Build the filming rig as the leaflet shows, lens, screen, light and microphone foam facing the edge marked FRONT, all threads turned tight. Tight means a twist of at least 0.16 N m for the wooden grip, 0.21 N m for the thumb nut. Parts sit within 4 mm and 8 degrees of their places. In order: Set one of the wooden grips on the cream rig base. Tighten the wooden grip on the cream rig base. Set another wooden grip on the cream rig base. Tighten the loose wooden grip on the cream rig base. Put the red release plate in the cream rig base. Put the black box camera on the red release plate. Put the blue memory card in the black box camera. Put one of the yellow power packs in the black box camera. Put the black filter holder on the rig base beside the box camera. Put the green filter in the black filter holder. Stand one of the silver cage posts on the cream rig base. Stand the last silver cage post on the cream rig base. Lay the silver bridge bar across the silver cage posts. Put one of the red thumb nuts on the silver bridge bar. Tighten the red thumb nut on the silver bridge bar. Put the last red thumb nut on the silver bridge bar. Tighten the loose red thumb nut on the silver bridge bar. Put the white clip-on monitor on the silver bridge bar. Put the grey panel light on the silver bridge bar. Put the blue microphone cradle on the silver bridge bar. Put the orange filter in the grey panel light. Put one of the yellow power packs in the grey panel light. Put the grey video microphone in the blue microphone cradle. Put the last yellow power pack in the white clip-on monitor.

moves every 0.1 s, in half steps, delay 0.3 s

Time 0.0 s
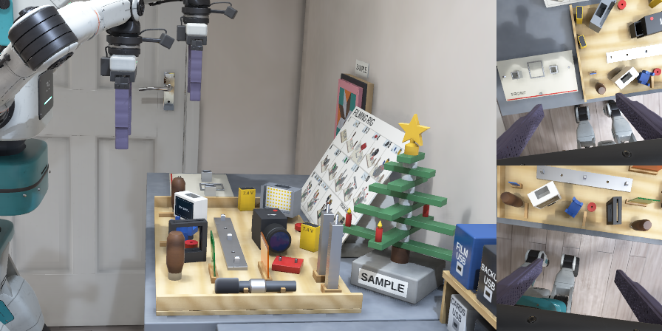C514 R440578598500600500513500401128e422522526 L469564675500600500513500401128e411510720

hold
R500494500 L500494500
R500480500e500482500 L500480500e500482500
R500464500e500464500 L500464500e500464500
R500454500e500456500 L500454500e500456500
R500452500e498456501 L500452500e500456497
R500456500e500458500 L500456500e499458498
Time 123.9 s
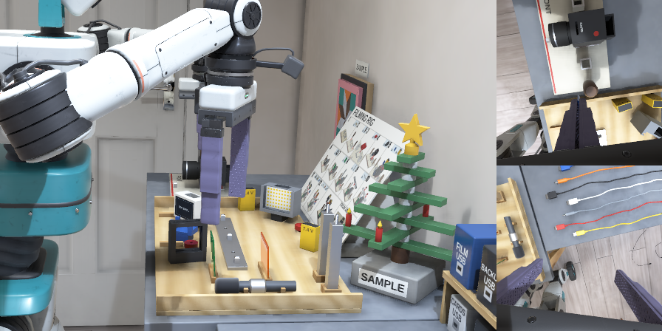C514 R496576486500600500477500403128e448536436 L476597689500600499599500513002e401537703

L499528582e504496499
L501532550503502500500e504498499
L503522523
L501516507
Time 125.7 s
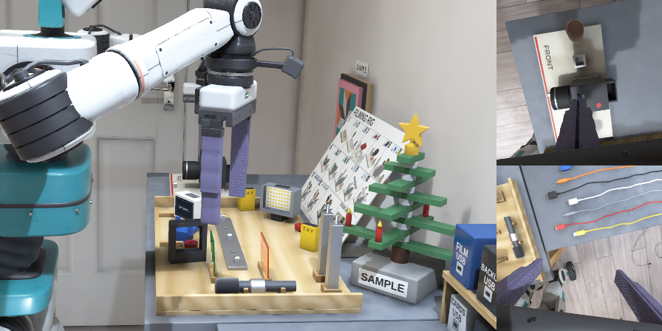C514 R496576486500600500477500403128e448536436 L475606718500600500599500513002e401539704

L500512500
L500512500
L500510500
L500510500
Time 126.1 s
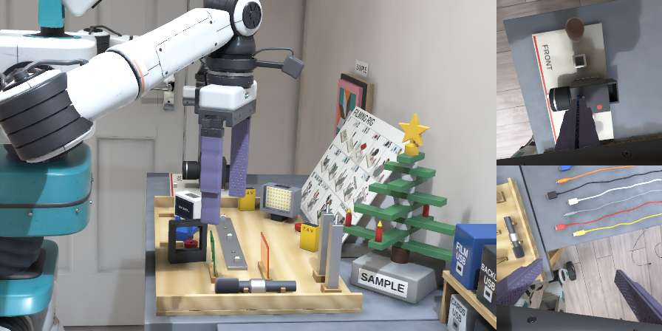C514 R496576486500600500477500403128e448536436 L475608718500600500599500513002e402539704

L500510500
L500510500
L500508500
hold
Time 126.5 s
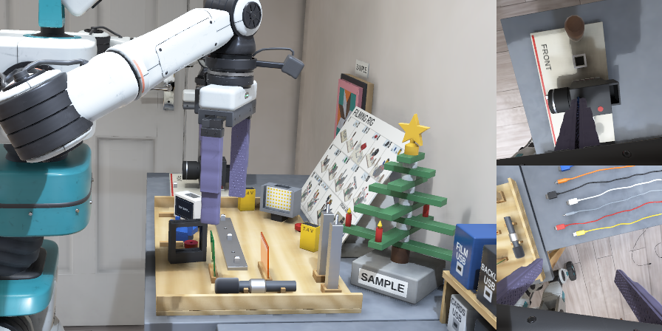C514 R496576486500600500477500403128e448536436 L475611718500600500599500513002e402540704

hold
L500504500500498500515
hold
hold
hold
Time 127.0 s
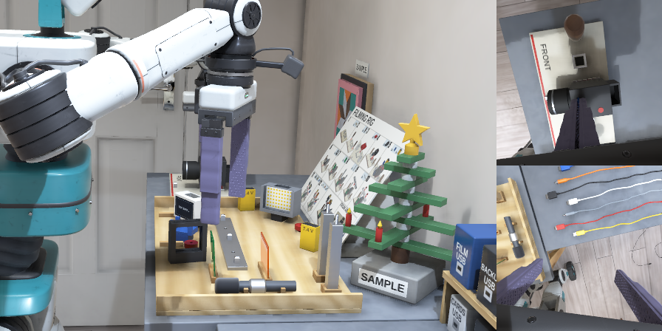C514 R496576486500600500477500403128e448536436 L475611718500600500599500513002e402540704

hold
hold
hold
hold
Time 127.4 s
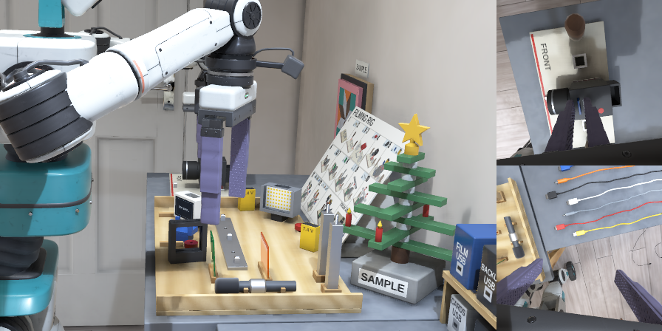C514 R496576486500600500477500403128e448537436 L475612718500600500599500513017e402540704

L500476500
L503454498500502500540
L516446488500502500540
L531452475500502500540
L554472455500504500540
L573492437500506500540e563470486
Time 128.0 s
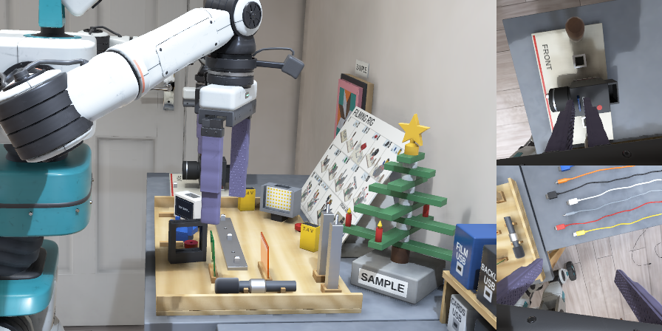C514 R496576486500600500477500403128e448536436 L476606717500600500599500513017e403538703

L581508428500508500540
L585516427500508500540
L587522426500508500540
L587522426500508500520
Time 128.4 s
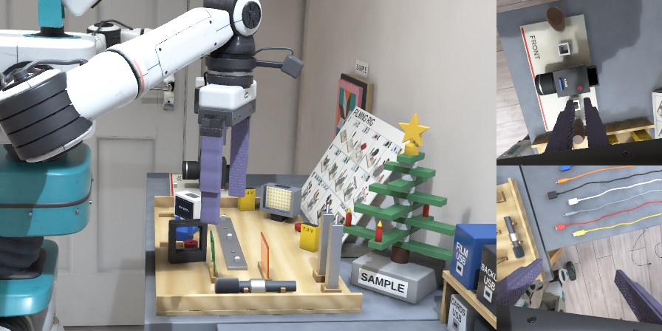C514 R496576486500600500477500403128e448536436 L489601706500600500600500509017e416533700

L587522426500508497500
L585522427500510497500
L581526431499508498500
L574528439499506498500
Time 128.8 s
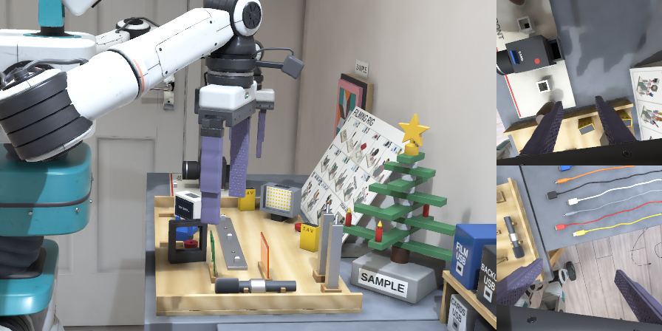C514 R496576486500600500477500403128e448536436 L508605690499600500600501503057e436532692

L554530455500506497500
L533528471
L516520488
L506512498
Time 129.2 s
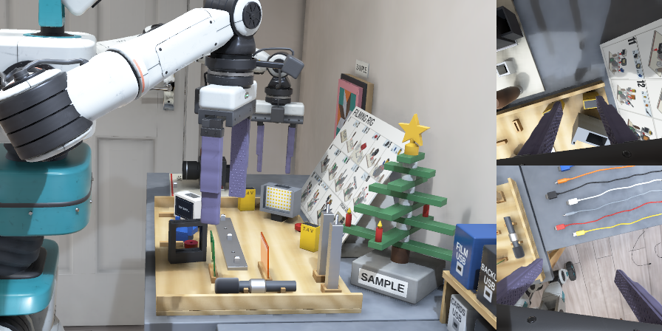C514 R496576486500600500477500403128e448536436 L525611675499600500600501497060e451536681

L501506502500500500500
L498504501
hold
L500500500
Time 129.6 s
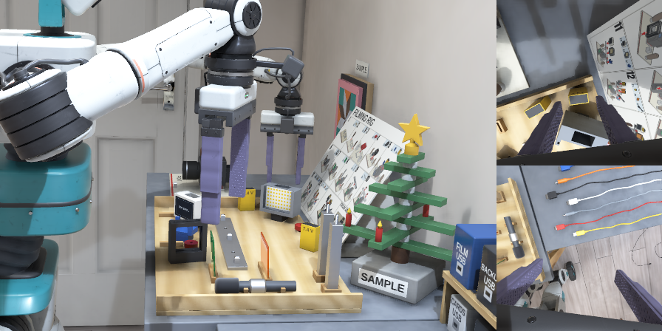C514 R496576486500600500477500403128e448536436 L528615673500600500600500496060e453537679

hold
hold
L500516500
L499532498e503506498
L499534498
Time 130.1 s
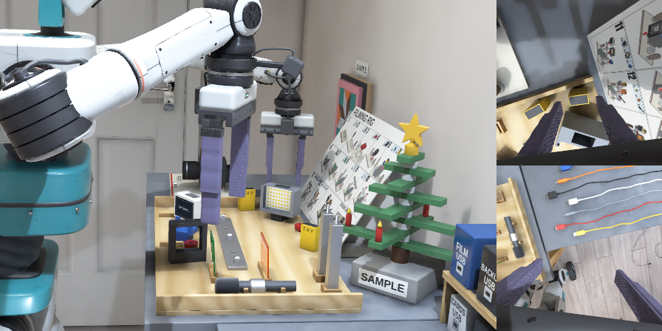C514 R496576486500600500477500403128e448536436 L528616673500600500600500496060e453538679

L500526500
L500516500
hold
hold
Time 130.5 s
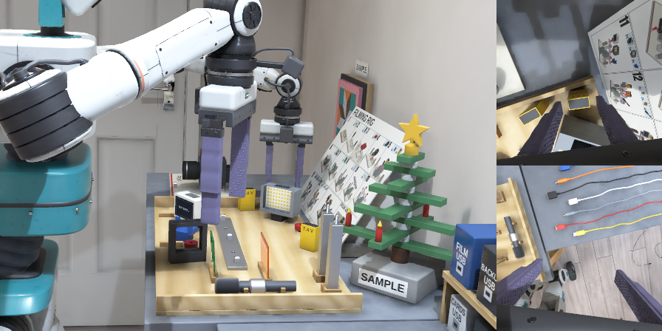C514 R496576486500600500477500403128e448536436 L528622673500600500600500496060e454539678

L500498500500500500463
hold
L500500500
hold
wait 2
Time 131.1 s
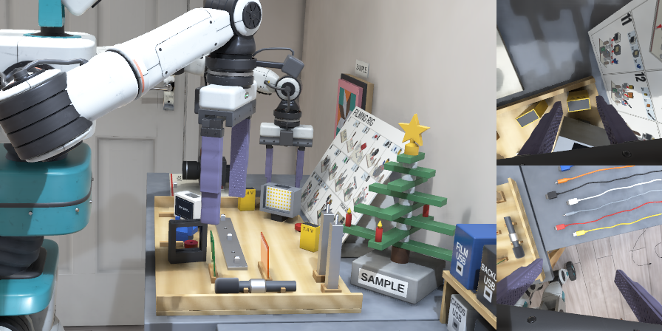C514 R496576486500600500477500403128e448536436 L528622673500600500600500496041e454540678

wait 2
L498476501
L498450504500498500500
L495432509500490500500
L486432518500480500500
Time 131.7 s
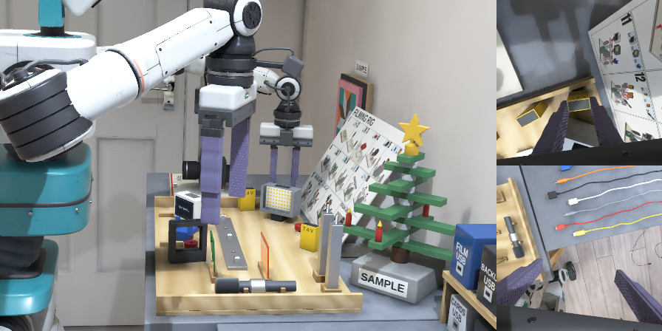C514 R496576486500600500477500403128e448536436 L527621673500600500600500496037e454539679

L476446531500466500500
L469464542498456501500
L463474553498446501500
L458476556500440500500
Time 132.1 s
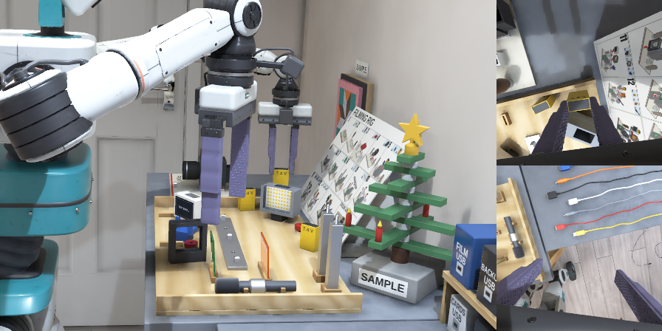C514 R496576486500600500477500403128e448536436 L525607677500600500599499512037e449533682

L457478559500438500500
L457478559500438500500
L457478559501438502500
L457478559501438502500e464486519
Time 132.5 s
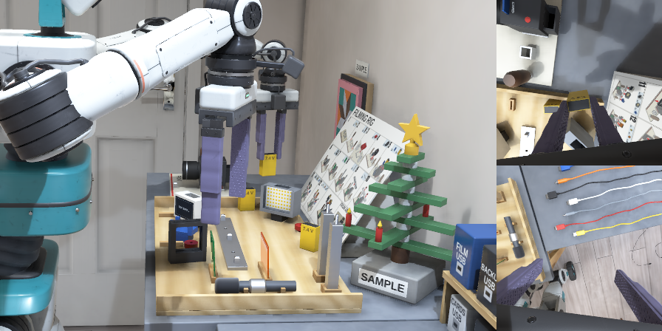C514 R496576486500600500477500403128e448536436 L516602689501600500585500553037e440530689

L457478559500438500500
L457478559500438500500
L457480559500438500500
L459480558500440500500
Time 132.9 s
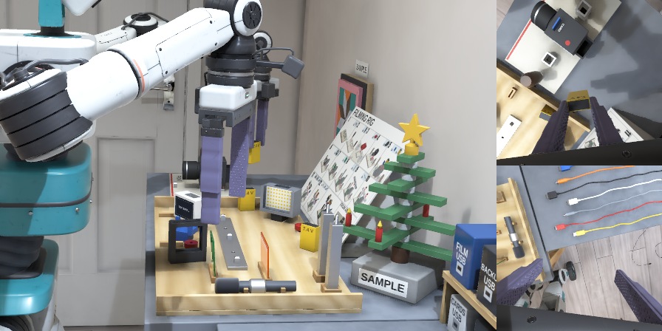C514 R496576486500600500477500403128e448536436 L508597701500600500556500583037e434529692

L464484551501446502500
L469494542501454502500
L476514531500466500500
L481534525500474500500
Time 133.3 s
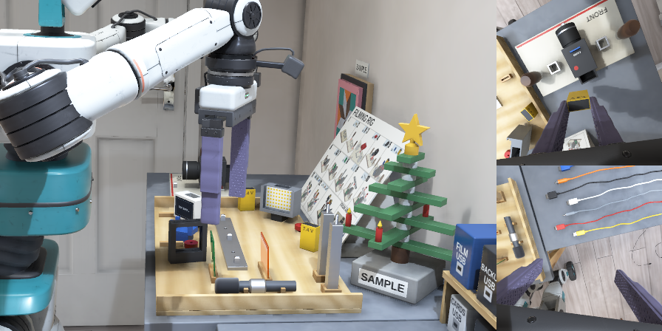C514 R496576486500600500477500403128e448536436 L497593715500600500508500600037e424528697

L491546515501486502500
L497548505
L500534500500500500500
L500516500
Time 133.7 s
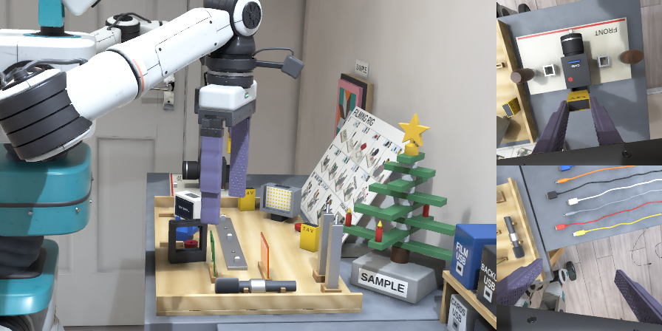C514 R496576486500600500477500403128e448536436 L493599720500600500488500599037e422531698

L500504500
L500502500
hold
hold
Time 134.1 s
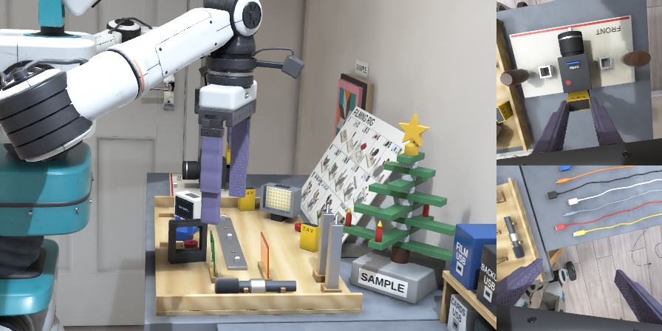C514 R496576486500600500477500403128e448536436 L493604720500600500487500599037e422533699

hold
L499502498
L499506498
L499508498500498497500
L500508500
L500506500
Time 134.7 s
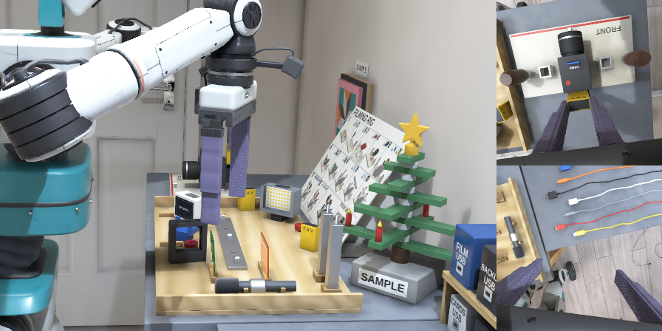C514 R496576486500600500477500403128e448536436 L493605720500600500488500599037e422533699

L500508500
L500510500
L500512500
L500510500e502498499
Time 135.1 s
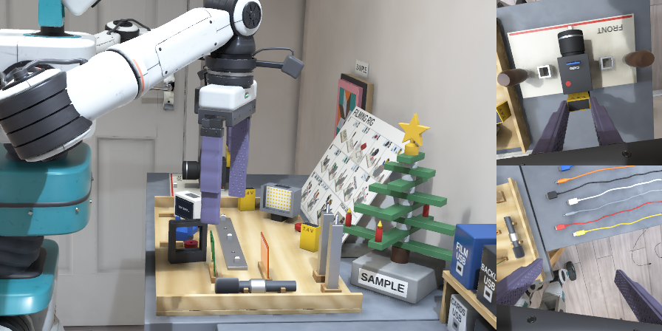C514 R496576486500600500477500403128e448536436 L493606720501600500487500599037e421534699

L500510500e502496499
L500510500
L499512498
L500510500
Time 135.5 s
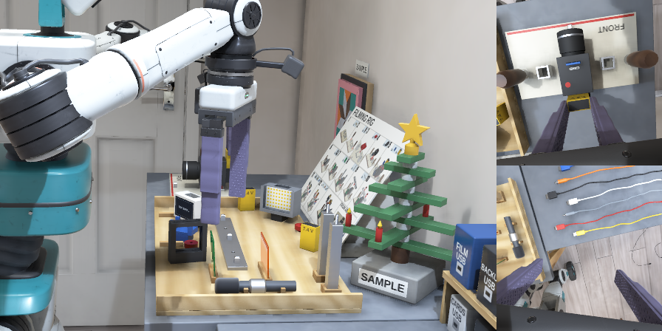C514 R496576486500600500477500403128e448536436 L493609720501600500487500599037e421534699

L500510500
L502510499
L500510500
L500510500
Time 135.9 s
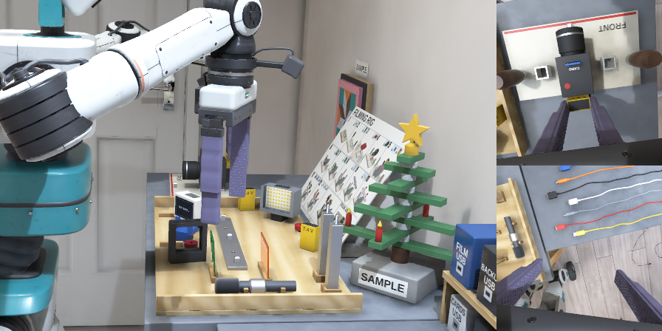C514 R496576486500600500477500403128e448536436 L493611720501600500487500599037e421534699

L500510500
L500510500
L500510500
L500508500
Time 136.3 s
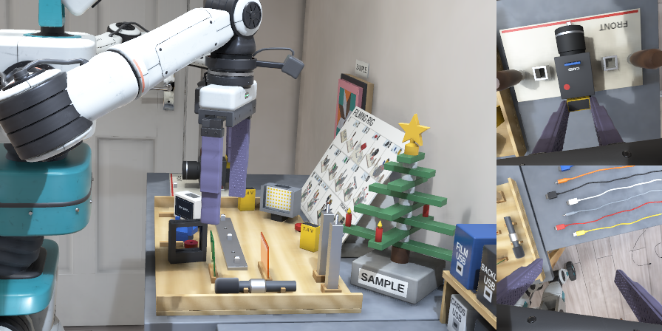C514 R496576486500600500477500403128e448536436 L493614720501600500487500599037e421535699

hold
hold
L500500500
hold
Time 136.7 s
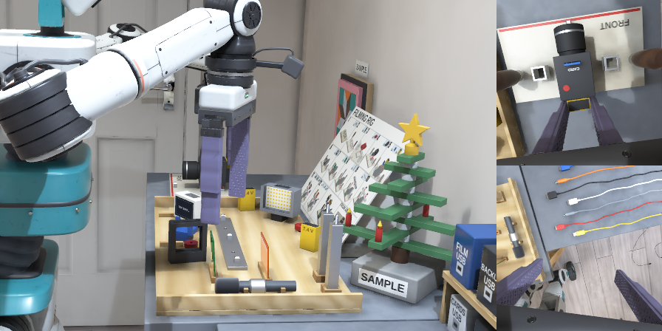C514 R496576486500600500477500403128e448536436 L493615720501600500487500599037e422536699

hold
hold
L500502500500500500515
L500504500
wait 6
L500504500
hold
hold
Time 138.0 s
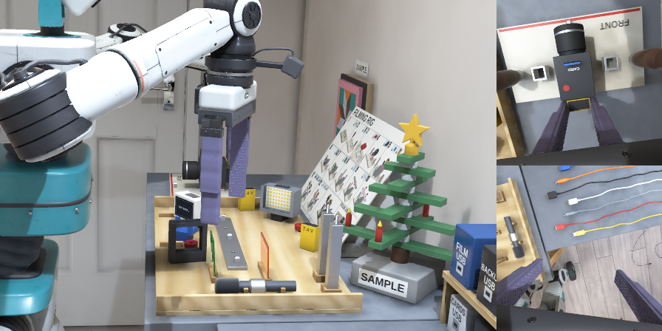C514 R496576486500600500477500403128e448536436 L493615720501600500487500599045e422536699

hold
L500476500
L499454496500502500540
L497448477500506500540
L494454454500512500540
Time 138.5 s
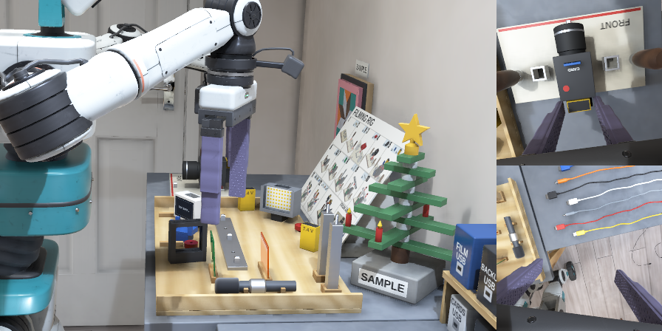C514 R496576486500600500477500403128e448536436 L493615720501600500487500599052e421535699

L490466423500522500540
L488478397498530501531
L486488386498532501500
L487494380498534501500e494488499
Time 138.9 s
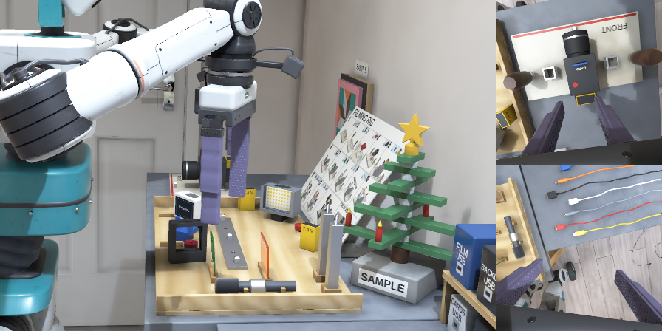C514 R496576486500600500477500403128e448536436 L493605713502600500494500600075e417532700

L486498379498534501500e505486496
L486498379498534501500e515486493
L486498379498534501500e521486491
L486498379498534501500e533484487
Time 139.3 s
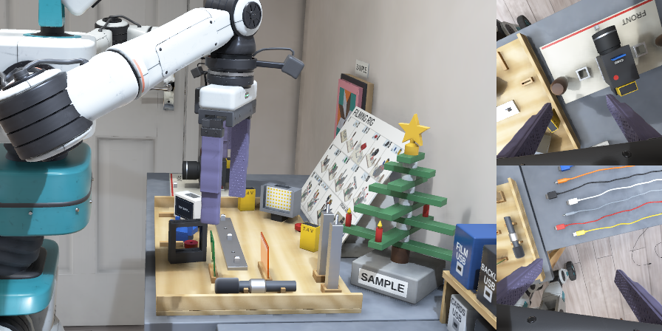C514 R496576486500600500477500403128e448536436 L489602688501600500519499598096e415530700

L484500380498532501500e542484482
L485502382498532501500e548480477
L487504380498534501500e556478471
L486504379498534501500e563478463
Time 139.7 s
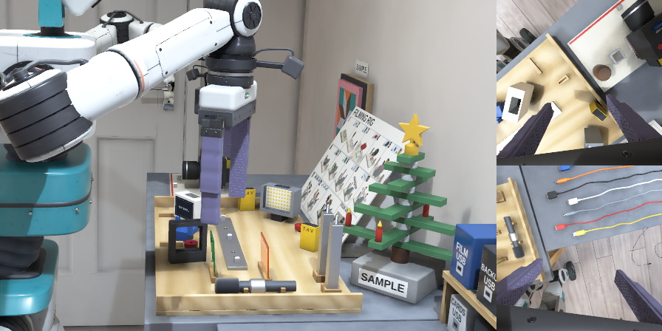C514 R496576486500600500477500403128e448536436 L486602661501600501543499590096e422527697

L484502380497534500500e565478456
L485502382497534500500e569480448
L487502380498534501500e574482439
L487504380498532501500e574484429
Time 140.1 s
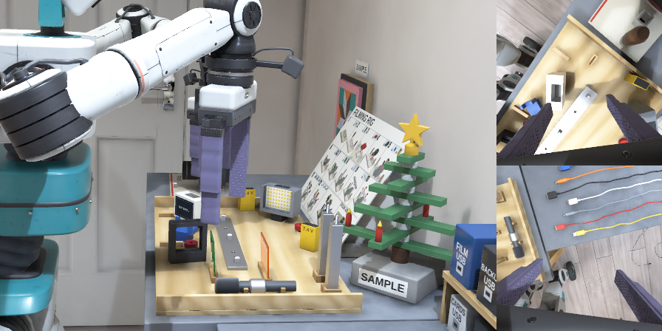C514 R496576486500600500477500403128e448536436 L483602635501600501565499576096e436521689

L487502380498532501500e569486423
L485502382497534500500e564490416
L486506386497532500500
L489510396498528501500
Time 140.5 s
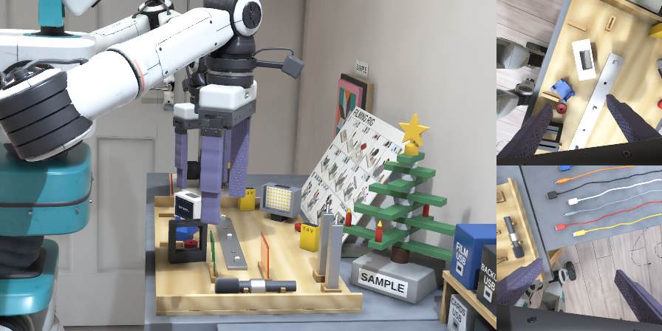C514 R496576486500600500477500403128e448536436 L480603609500600501582499557096e452517673

L492518422498522501500
L494522451497514500500
L497518477499508498500
L498510494499502498500
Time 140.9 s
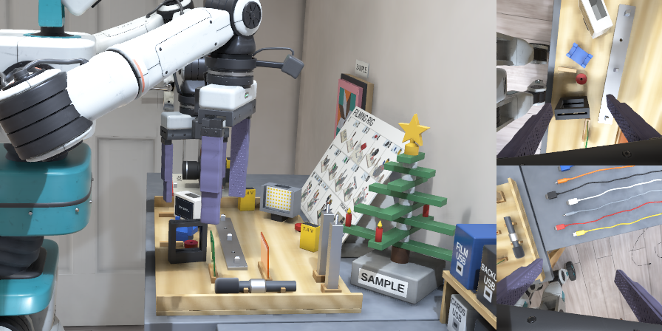C514 R496576486500600500477500403128e448536436 L477605585499600501593500537096e463518655

L502506499
L501504502
hold
hold
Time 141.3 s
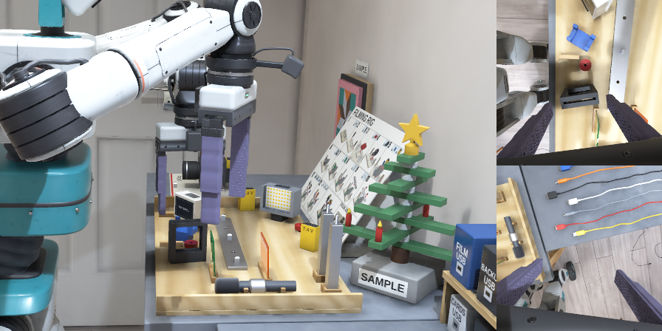C514 R496576486500600500477500403128e448536436 L476608581500600500595500533096e465519652

hold
L500516500
L500532500
L498540501501500502500
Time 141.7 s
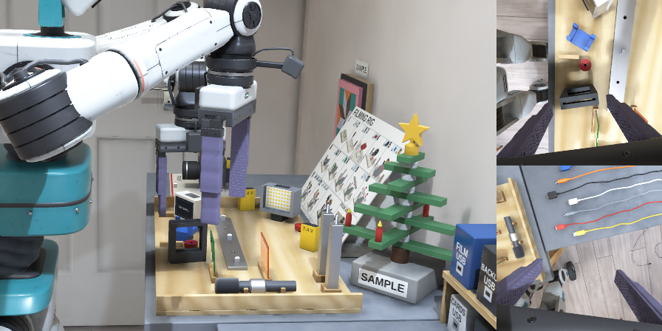C514 R496576486500600500477500403128e448536436 L476608581500600500594500533096e465520652

L498540501
L500532500
L500522500
L500510500
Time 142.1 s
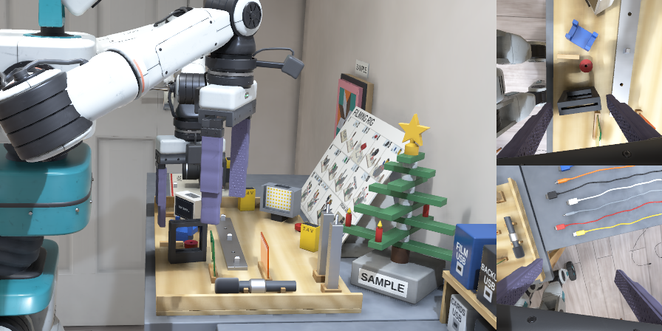C514 R496576486500600500477500403128e448536436 L476615581500600500594500533096e466522651

L500504500
hold
L500500500500500500463
hold
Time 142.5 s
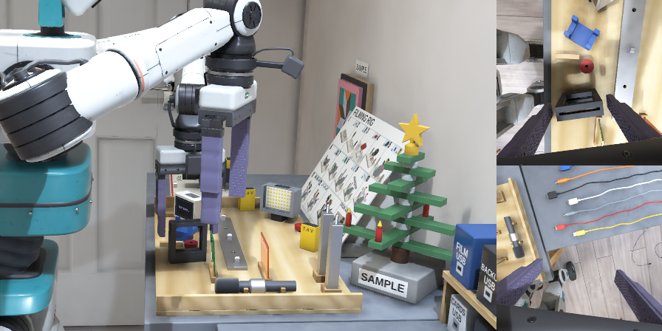C514 R496576486500600500477500403128e448536436 L476619581500600500594500533096e468525650

L500500500
hold
hold
hold
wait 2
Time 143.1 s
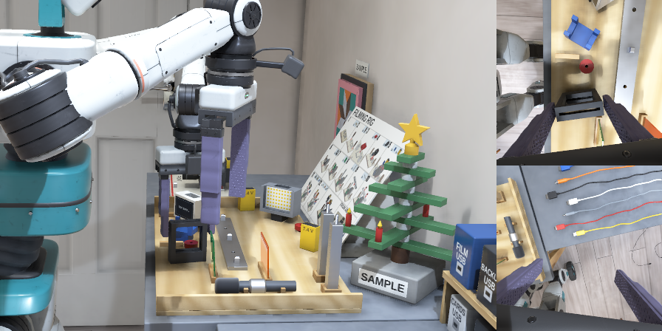C514 R496576486500600500477500403128e448536436 L476619581500600500594500533074e468525650

L501476504e492482506
L501448512500496500500e484468518
L506428536500490500500e469460545
L508420565500484500500
L511424588498476501500
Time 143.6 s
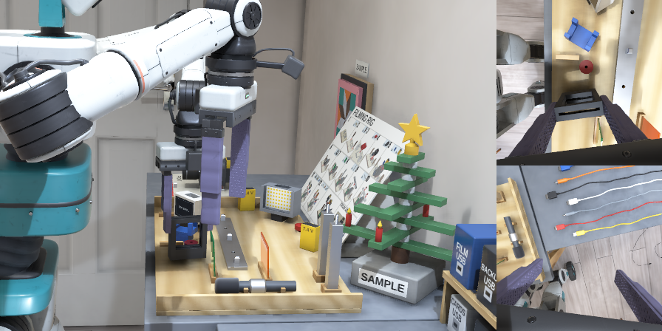C514 R496576486500600500477500403128e448536436 L476616582500600500594500533074e467524651

L509436602501472502500
L508448611501470502500
L505458616501468502500e421494580
L501472621503466500500
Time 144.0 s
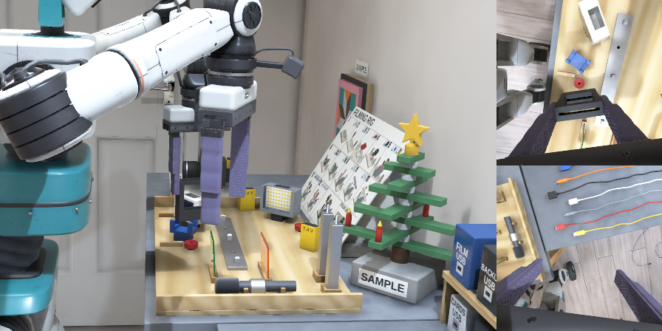C514 R496576486500600500477500403128e448536436 L478598600500600499587501549074e453515670

L498482624503466500500
L495488626503466500500
L492492626503464500500
L490494626503464500500e413530548
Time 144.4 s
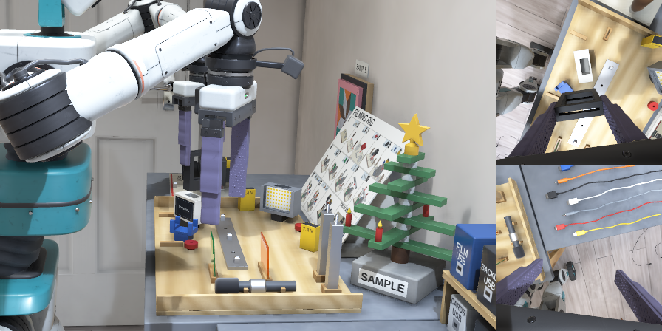C514 R496576486500600500477500403128e448536436 L479591626500600499572501569074e435517687

L484494625501464502500e416532539
L480494626501464502500e418536532
L476494624503464500500
L473496624503462500500
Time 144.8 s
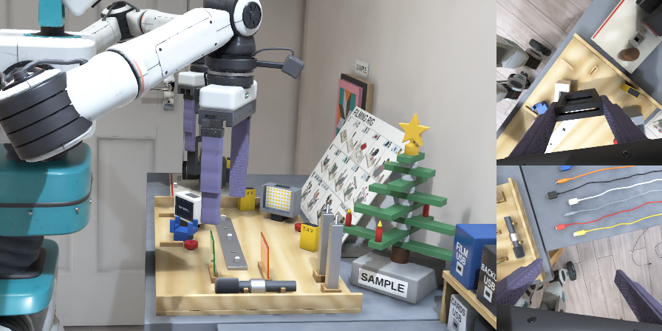C514 R496576486500600500477500403128e448536436 L477589650500600499554501584074e421523697

L469498622503462500500
L463504621503464500500
L459508622503464500500
L456514619502464503500
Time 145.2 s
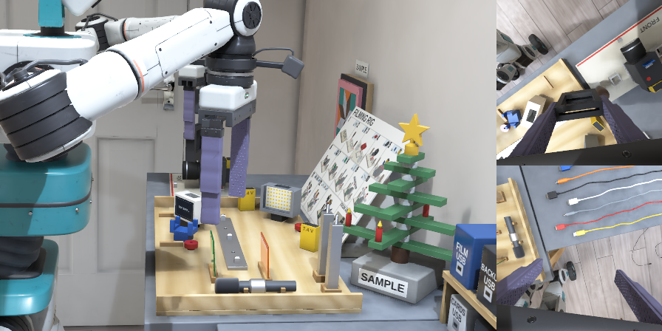C514 R496576486500600500477500403128e448536436 L470588680501600499526501597074e399534703

L454520613502464503500
L458532595503470500500
L464546574503476500500
L479564545501486502500
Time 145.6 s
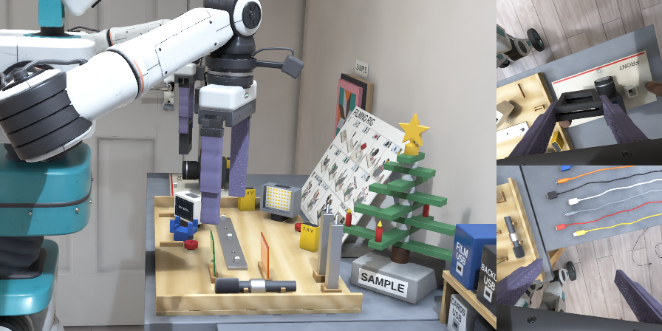C514 R496576486500600500477500403128e448536436 L461591705500600499499501600074e388543703

L492576516
L498572504503498500500
L500556500
L500534500
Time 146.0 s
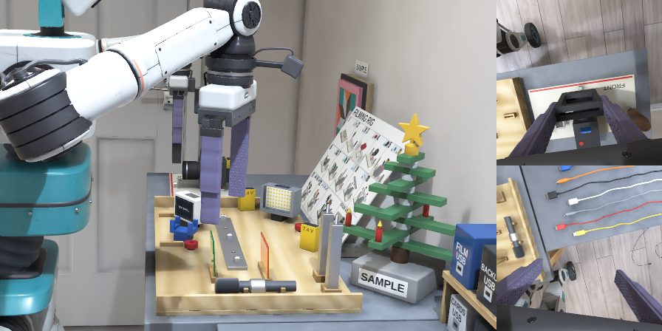C514 R496576486500600500477500403128e448536436 L456604715500600499488501599074e383547703

L500516500
hold
L500502500
hold
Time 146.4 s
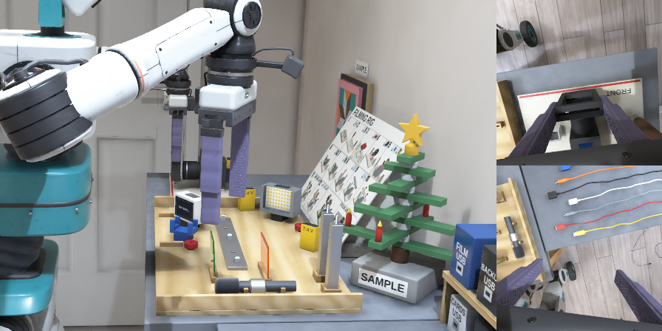C514 R496576486500600500477500403128e448536436 L456613715500600500487500599074e382548702

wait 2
L500500500
L500502500500502500500
L500506500
L500506500
